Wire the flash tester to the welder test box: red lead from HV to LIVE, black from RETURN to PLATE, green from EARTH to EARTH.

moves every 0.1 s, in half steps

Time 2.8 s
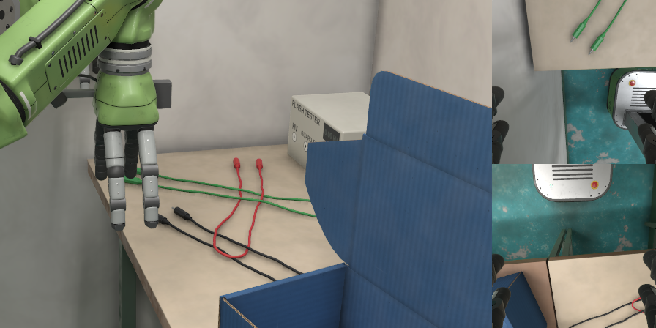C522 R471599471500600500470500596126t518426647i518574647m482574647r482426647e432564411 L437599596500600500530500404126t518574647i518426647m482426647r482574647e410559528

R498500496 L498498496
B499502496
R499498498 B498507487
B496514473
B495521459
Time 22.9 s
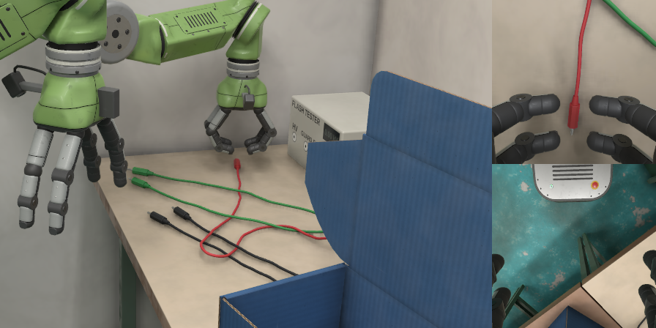C522 R457599467500600500532500595126t518426647i518574647m482574647r482426647e391564441 L504636613500600500401501486023t518520630i518480631m482480631r482520631e447569560

L497530495500510500500
L497540495500510500500
L497538495502508499500
L498530496502506499500
L498520496
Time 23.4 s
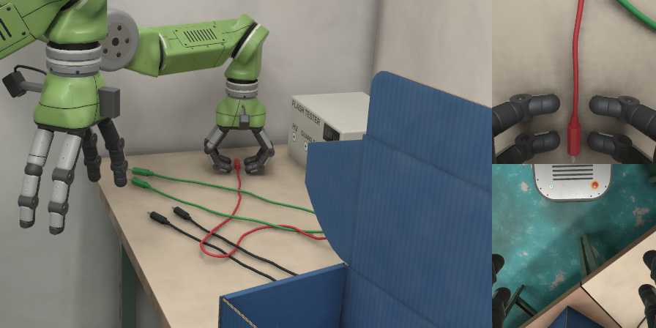C522 R458599467500600500532500595126t518426647i518574647m482574647r482426647e391564441 L503646612500600500400500493023t518520630i518480631m482480631r482520631e447572560

L497510499
L497502499
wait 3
L497498499t500498500i500503500m500503500r500497500
Lt500496500i500505500m500505500r500495500
L497496499t500496500m500505500r500495500
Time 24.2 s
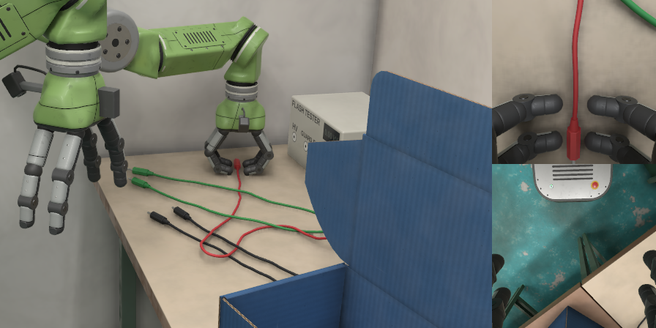C522 R457599467500600500532500595126t518426647i518574647m482574647r482426647e391564441 L503646612500600501400500493017t518517630i518484630m482483631r482517631e447573560

Lt500496500i500505500m500505500r500495500
Lt500497500i500505500m500505500r500495500
Lt500497500i500505500m500505500r500495500
Lt500497500i500505500m500501500r500499500
Lt500496500i500505500m500500499r500500499
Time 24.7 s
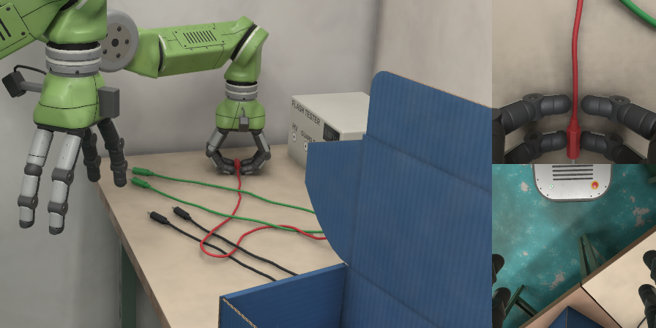C522 R457599467500600500532500595126t518426647i518574647m482574647r482426647e391564441 L503646612500600501400500493006t518512630i518490631m482487631r482513631e447573560

Lt500496500i500505500
Lt500496500i500505500
Lt500496500i500505500
L499498498t500496500i500506500
Lt500495499i500506499
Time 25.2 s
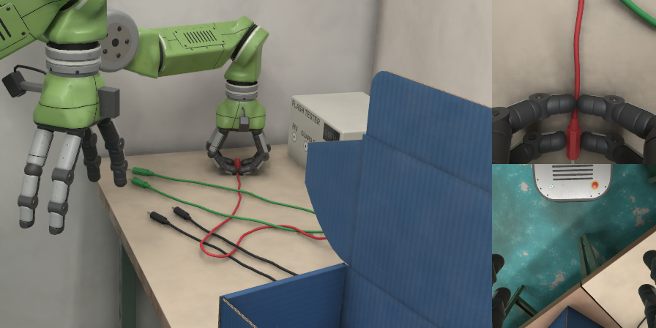C522 R457599467500600500532500595126t518426647i518574647m482574647r482426647e391564441 L503646612500600501400500493000t518509632i518494632m482487630r482513630e447572560

Lt500496496i500507495m500506497r500494497
Lt500488491i500518486m500518490r500483490
Lt500481485i500527476m500526481r500474481
L497492499t500480484i500529473m500528479r500473479
L497484499
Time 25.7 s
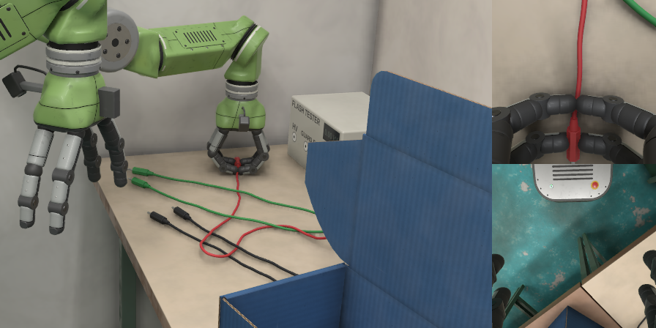C522 R458599467500600500532500595126t518426647i518574647m482574647r482426647e391564441 L503645612500600501400500493000t518508631i518495631m482489629r482511629e447572560

L497472499i500529474
L497464499r500473480
L497460499
L499462498
L500474500
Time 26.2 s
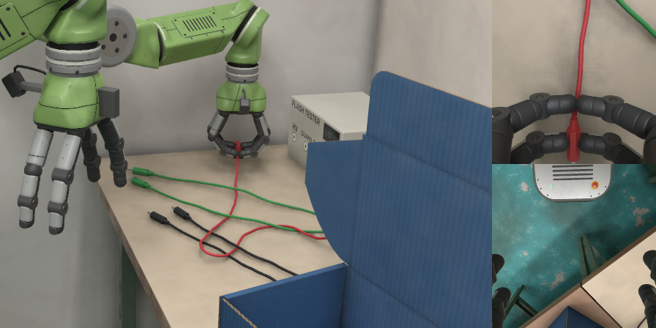C522 R457599467500600500532500595126t518426647i518574647m482574647r482426647e391564441 L503637612501600501400501493000t518508631i518494631m482489629r482511629e446570559

hold
hold
hold
L497498499
hold
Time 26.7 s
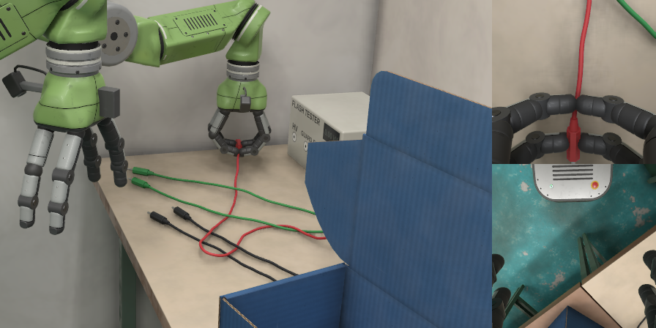C522 R457599467500600500532500595126t518426647i518574647m482574647r482426647e391564441 L503637612500600501400500493000t518508631i518494631m482489629r482511629e446570560

L497498499500502500500
L499496503500516500500
L500496509500530500500
L502494512500538500500
L499496512500540500500
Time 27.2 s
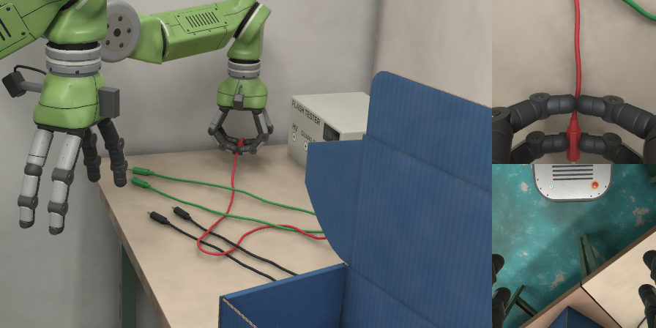C522 R457599467500600500532500595126t518426647i518574647m482574647r482426647e391564441 L504636614500600500401500514000t518508631i518494631m482489629r482511629e447569561

L501494511500540500500
L501494511500540500500
L502494512500540500500
L502494512500538500500e508484511
L502494512502538499500e508484511
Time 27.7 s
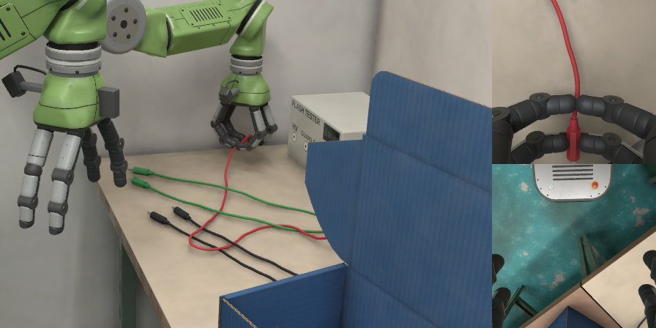C522 R457599467500600500532500595126t518426647i518574647m482574647r482426647e391564441 L505635617500600500412500548000t518508631i518494631m482489629r482511629e449566564

L501496511502540499500
L503496510500540500500
L506496511500538500500
L506496511500538500500
L505498509500540500500
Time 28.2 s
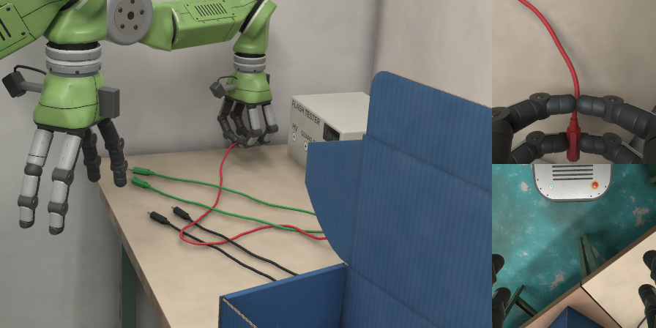C522 R457599467500600500532500595126t518426647i518574647m482574647r482426647e391564441 L507635621500600500435500576000t518508631i518494631m482489629r482511629e451563566

L506496511502540499500
L507498510502540499500
L507498510500538500500
L512500510500534500500
L526504516500522500500
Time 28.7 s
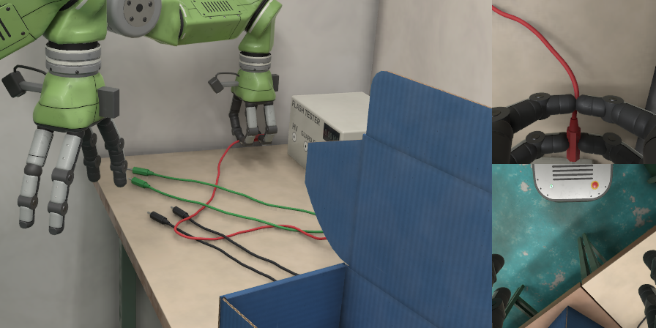C522 R457599467500600500532500595126t518426647i518574647m482574647r482426647e390564441 L509635623500600500461500592000t518508631i518494631m482489629r482511629e454561569

L536508517
L525502514
hold
L497496499502500499500
L496496497
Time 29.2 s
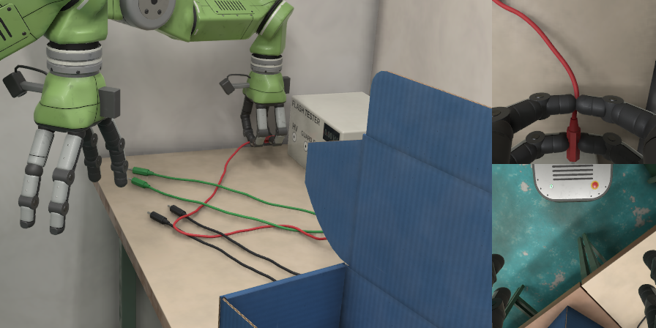C522 R458599467500600500532500595126t518426647i518574647m482574647r482426647e390564441 L514636626500600501465499594000t518508631i518494631m482489629r482511629e459558573

hold
hold
hold
L509500504
L518500509
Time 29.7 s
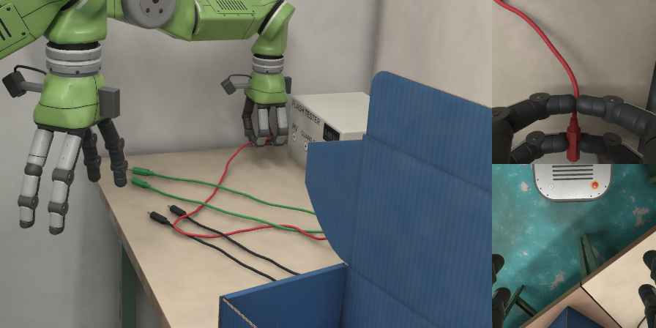C522 R457599467500600500532500595126t518426647i518574647m482574647r482426647e391564441 L516637627500600501465499594000t518508631i518494631m482489629r482511629e460558574

L520498508
L514498506e516494514
L511498503499502498500e513498511
Re503498501 L511496503e513496511
L511494503500500500500
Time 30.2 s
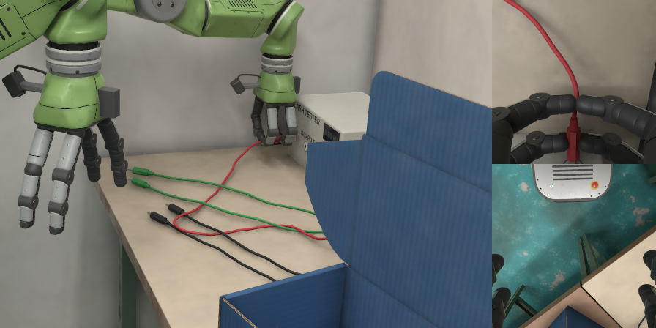C522 R458599467500600500532500595126t518426647i518574647m482574647r482426647e390564441 L519637628500600500466500594000t518508631i518494631m482489629r482511629e464556577

L511494503
L513494504
L517494507
L517494507
L520492508
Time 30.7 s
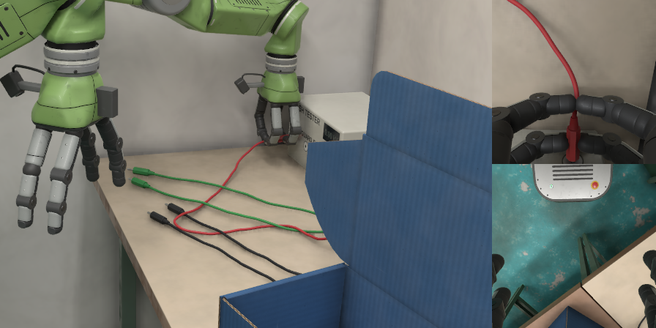C522 R457599467500600500532500595126t518426647i518574647m482574647r482426647e391564441 L521637629500600499465500594000t518508631i518495631m482489629r482511629e467553579

L523490509
L525490509
L526490511
hold
L512494505m500527480
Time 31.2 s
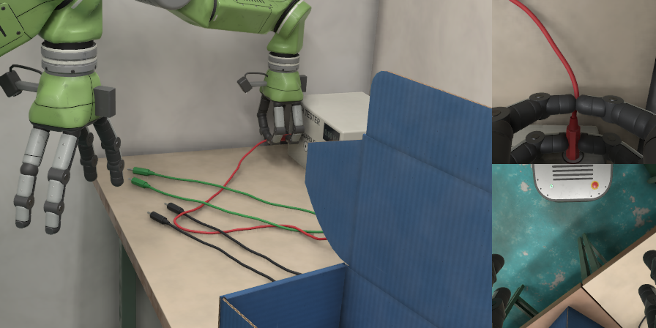C522 R456599467500600500532500595126t518426647i518574647m482574647r482426647e391564441 L522636629500600499465501594000t518508631i518494631m482489629r482511629e469552580

L505496502
L500498500
L494498497
L494498497
hold
